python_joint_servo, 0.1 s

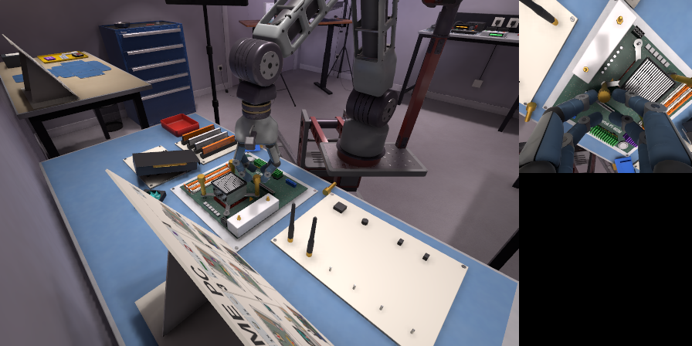R joints 48 18 105 0 56 48, 655 -379 77, 0 0 -100, -12 -99 0, 19, tips 18 -18 147, 18 18 147, -18 12 145, -18 -12 145. Torso joints 260. Base. Camera 1159 -365 439, -81 -1 -59, -1 100 -1
arm.servo_j([0.845, 0.323, 1.840, 0.000, 0.979, 0.842])
arm.gripper.move(0.019)
arm.move_thumb(0.018, -0.018, 0.147)
arm.move_index(0.018, 0.018, 0.147)
arm.move_middle(-0.018, 0.012, 0.145)
arm.move_ring(-0.018, -0.012, 0.145)
torso.move(0.260)
base.move(0.000, 0.000, 0.000)

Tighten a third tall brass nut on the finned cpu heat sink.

arm.servo_j([0.855, 0.338, 1.817, 0.000, 0.986, 0.334])
arm.gripper.move(0.020)
arm.move_middle(-0.018, 0.017, 0.147)
arm.move_ring(-0.018, -0.017, 0.147)
